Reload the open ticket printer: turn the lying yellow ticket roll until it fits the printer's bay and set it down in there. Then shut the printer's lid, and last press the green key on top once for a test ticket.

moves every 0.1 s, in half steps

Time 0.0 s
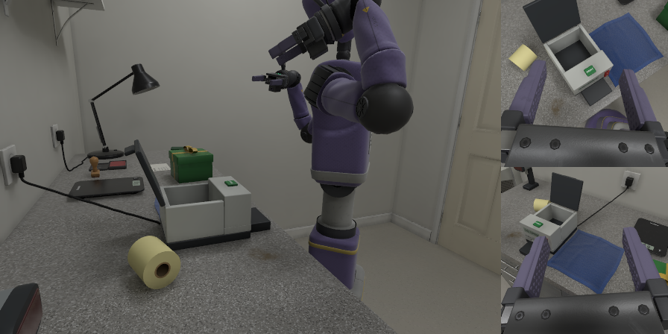C514 R508491516437508423423483561068e560539549 L511483415416551519527508596068e555506376

R503498500 L503498500
L494502492507494498500
L477510480517486496500
L467516471524482494500
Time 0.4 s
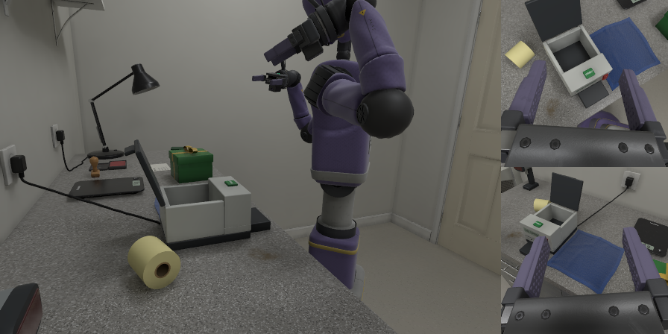C514 R508491516437508423423483561068e559538550 L508485412416552518521499598068e556507376

R503500500 L464518466525480493500
L462518464526476491500
L464520466528476492500
L464520466528476492500
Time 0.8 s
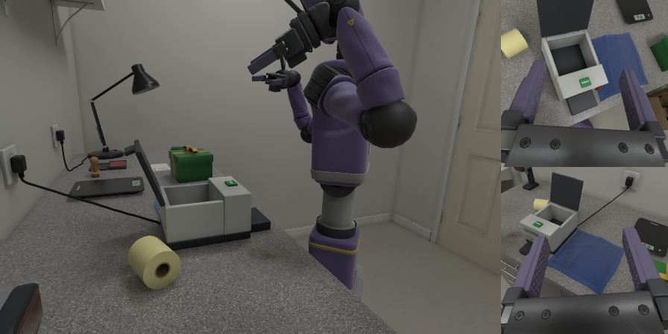C514 R508491516437508423423483561068e560538550 L499490405417554515504478597068e558512378

L465520467526476491500
L465522470526474491500
L467524468525474493500
L469526468523474491500
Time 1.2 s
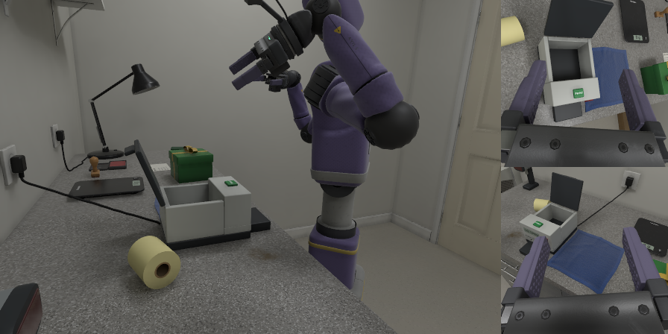C514 R508491516437508423423483561068e560538550 L490495397419557511484460590068e560512378

L471528469525474490500
L471528472525474490500
L471530472522474490500
L473530474522472490500
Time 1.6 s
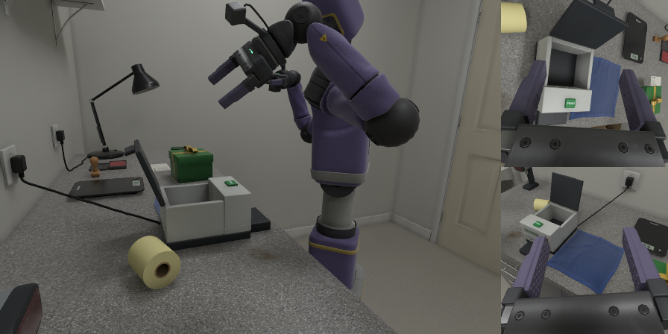C514 R508491516437508423423483561068e560539550 L483502391422562506464447576068e560511378

L475532473522472490500
L477534475520472489500e487498497
L478534476520472489500
L479534479519470490500
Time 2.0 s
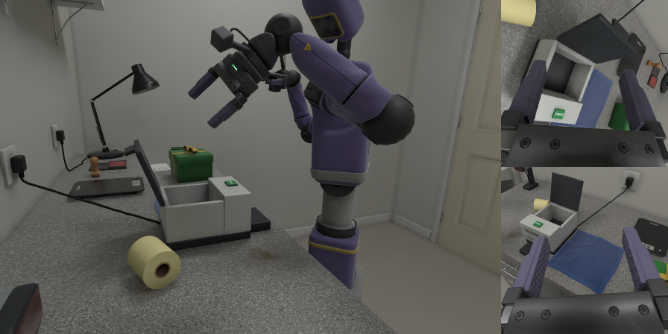C514 R508491516437508423423483561068e560538549 L477510385427568501445440557068e557510377

L480536480519470490500
L481538479520470489500
L483538480518470489500
L484538481516470488500
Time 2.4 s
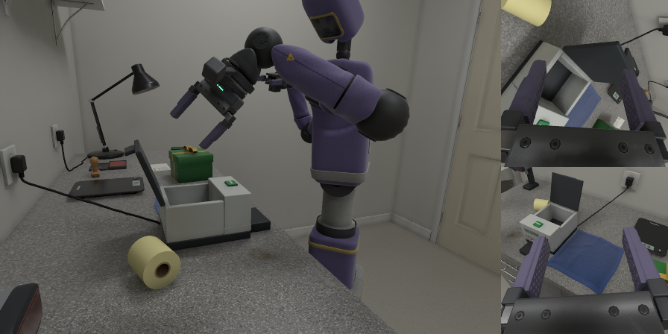C514 R508491516437508423423483561068e560538549 L473518381432573496431438537068e554508376

L486540485516470488500
L486542485516470490500e479500497
L488542487514470491500e476500497
L489540488515468489500e476498497
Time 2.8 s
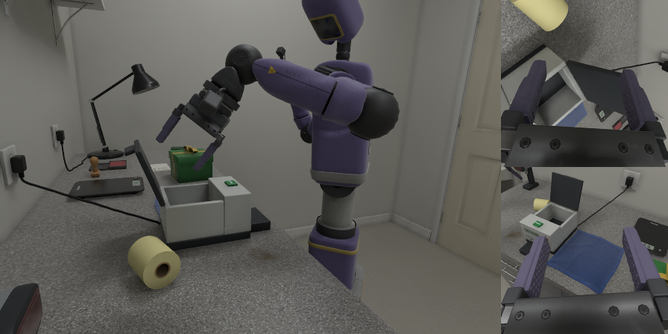C514 R508491516437508423423483561068e560539550 L469529377442581490419442509068e550508376

L491542489515468489500
L491544489512468489500
L492546491510468488500
L492546493509468489500
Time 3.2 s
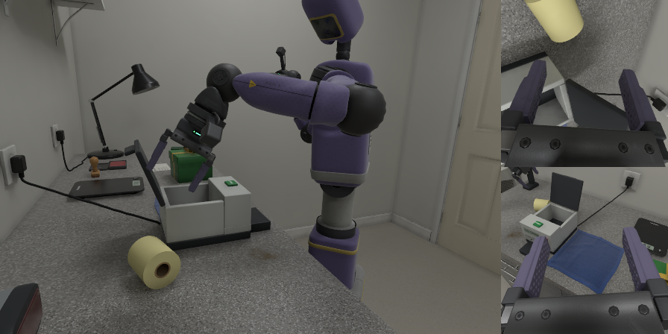C514 R508491516437508423423483561068e560539550 L466539375452587485415450482068e545506375

L493546496511468491500
L494546498511468491500
L494548500508466491500
L494550500506466490500
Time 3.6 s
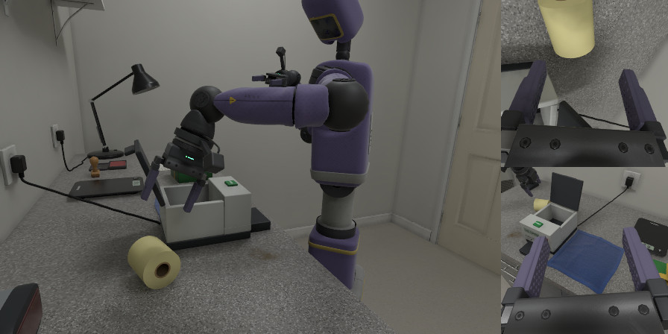C514 R508491516437508423423483561068e560539550 L464550374463591480419459458068e538504376

L496550502508466491500e459498507
L497544503507470492500e461500508
L497536503504474493500
L499522502503484497500
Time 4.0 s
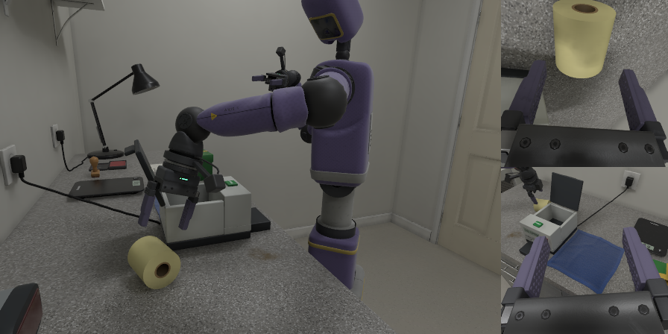C514 R508491516437508423423483561068e560539550 L462559374473594478428465441068e530503377

L502506501501494498500
hold
L504498501
hold
L500512500
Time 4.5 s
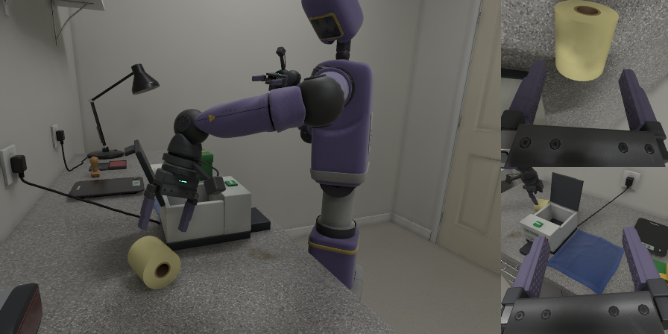C514 R508491516437508423423483561068e560539550 L462561374474594478429466438068e529503377

L494530498
L490540494
L489544491
L492540491
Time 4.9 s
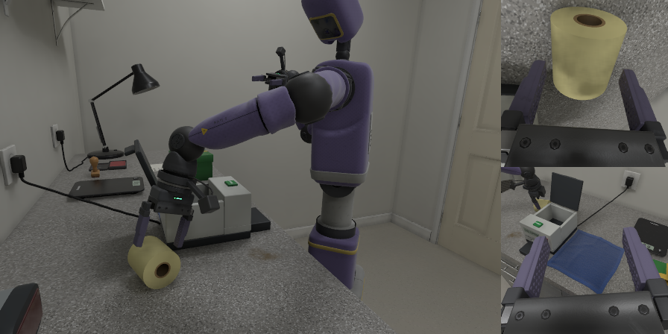C514 R508491516437508423423483561068e560539550 L460570373475594478429466438068e523502379

L495530493
L495524496
L498522496
L500514497
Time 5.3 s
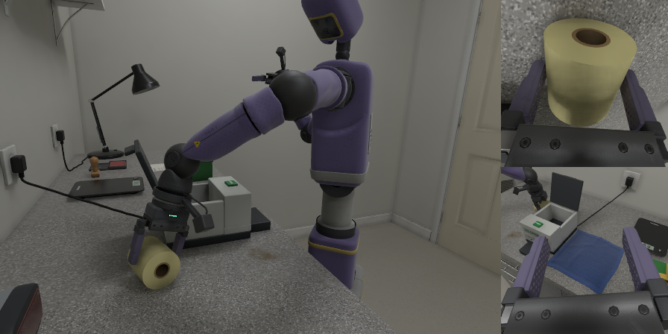C514 R508491516437508423423483561068e560539550 L458576371474594478429466438068e518501382

hold
hold
L503498503500500500495
hold
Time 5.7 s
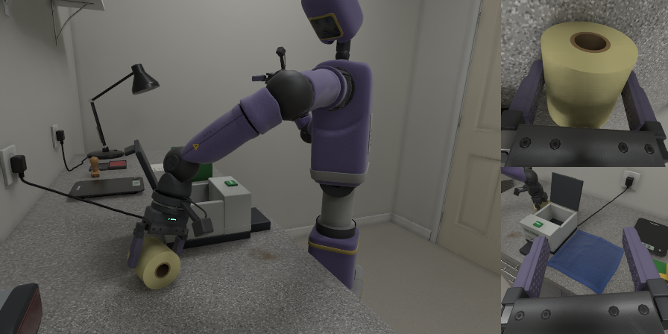C514 R508491516437508423423483561068e560539550 L458577371474594478429466438068e517501382

hold
hold
hold
L504496501500500500495
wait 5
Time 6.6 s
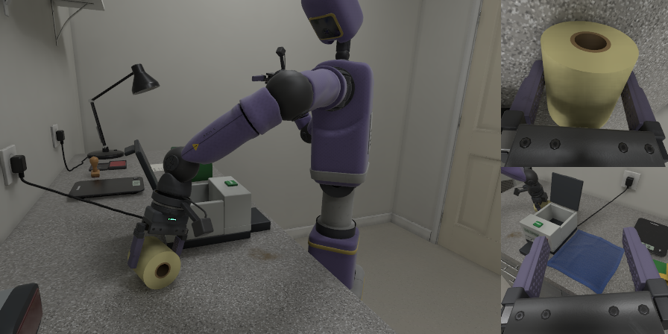C514 R508491516437508423423483561068e560539550 L458577371475594478429466438067e517501382

L506494502
L507494504
hold
hold
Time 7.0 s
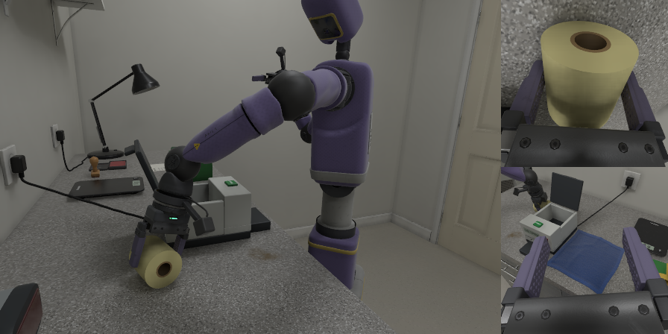C514 R508491516437508423423483561068e560539550 L458577371475594478429466438067e518501382

L503492503
L505472504
L508448507
L509424511501504498500
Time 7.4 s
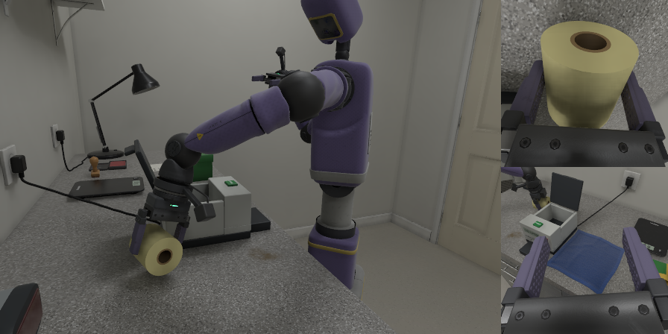C514 R508491516437508423423483561068e560539550 L458571372475594478429466438067e522502380

L508408515503506497500e523494488
L509402521504506495500
L512406529502508494500
R503500503 L526420546505512491500
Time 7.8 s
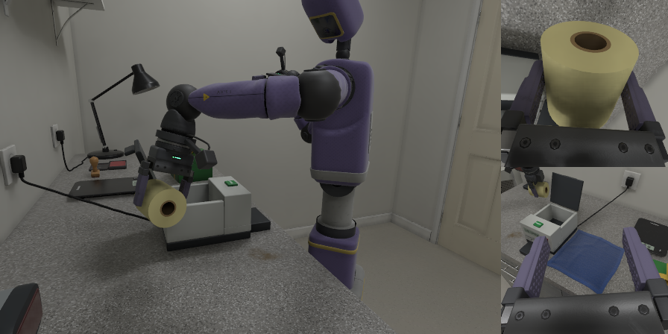C514 R508491516437508423423483561068e560538549 L461549377477596482424471442067e527501378

L542438565506514490500
L554462578506514490500
L559480585508514488500
L559492588508516488500
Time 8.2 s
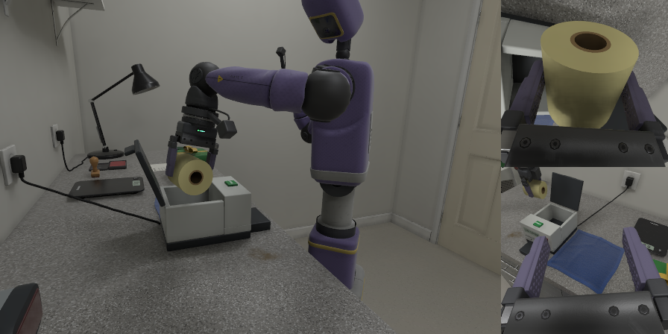C514 R508491516437508423423483561068e560538549 L472541394483598488416479450067e531501377

L552498593509516487500
L527498595510518488500
L494498590510518488500
L463502571506514490500
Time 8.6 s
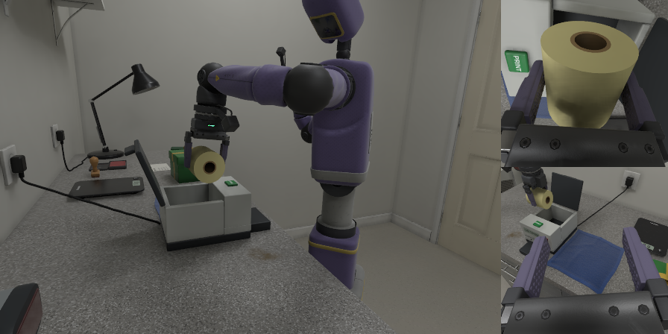C514 R508491516437508423423483561068e560538549 L474541413490599496409489460067e524499379

L444506547504508493500
L459516526504506495500
L485524511
L500516503
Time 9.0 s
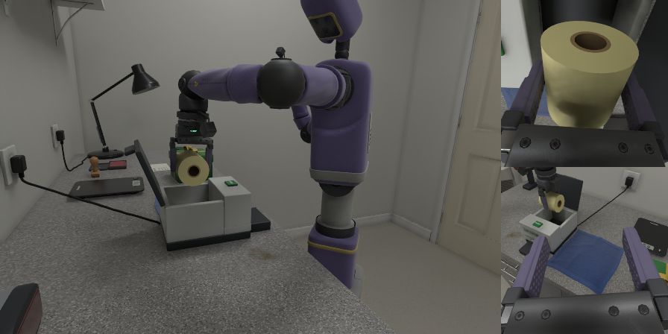C514 R508491516437508423423483561068e560538549 L466546418493600498407493463067e514496384

L504504501
hold
hold
hold
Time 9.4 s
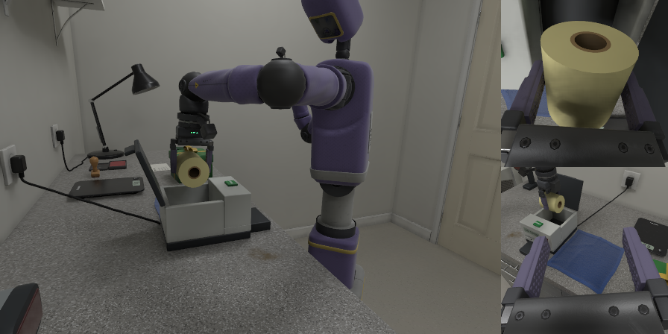C514 R508491516437508423423483561068e560538549 L466546418493600498407493463067e514497384

L503498503
L502508501
L500524500
L500540500
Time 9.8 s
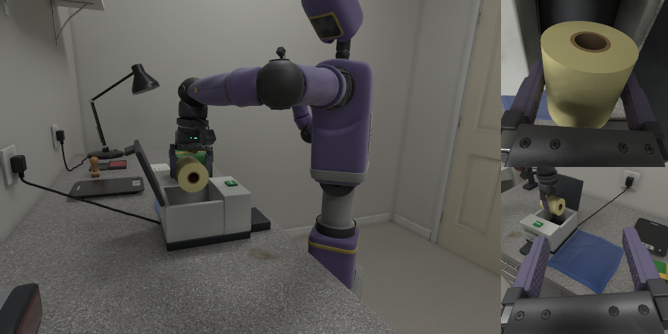C514 R508491516437508423423483561068e560538549 L466549418493600498407493463067e513497384

L502552501
L503558503
L503562500
L503556500
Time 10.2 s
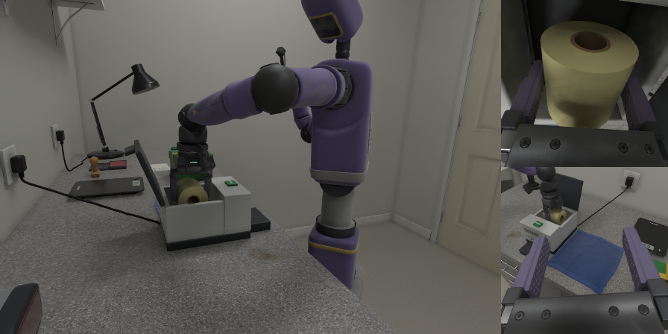C514 R508491516437508423423483561068e560538549 L466564418494600498407493463067e511499385

L504546501
L504534501
L504526501
L504516501
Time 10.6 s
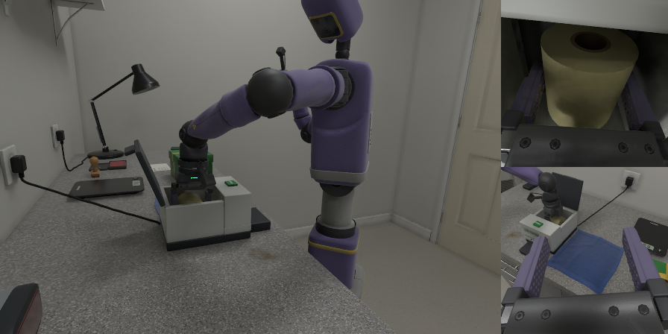C514 R508491516437508423423483561068e560538549 L466572418493600498407493463067e509500387

L503506500498502499500
L503500500498502499510
hold
hold
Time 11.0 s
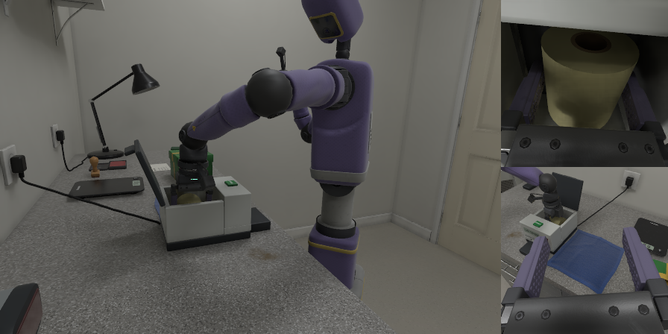C514 R508491516437508423423483561068e560538549 L466572418494600498407493464068e509501387

hold
hold
hold
hold
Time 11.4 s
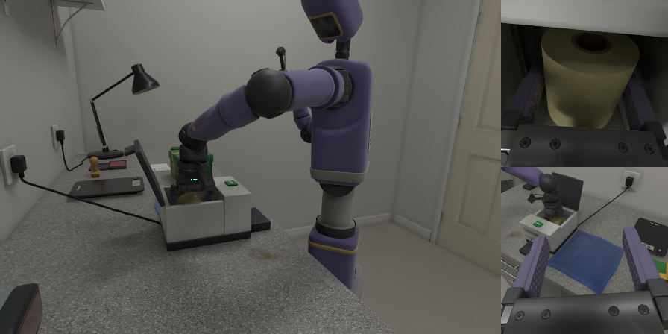C514 R508491516437508423423483561068e560538549 L466572418494600497407493464068e509501387

hold
hold
hold
L502500501
hold
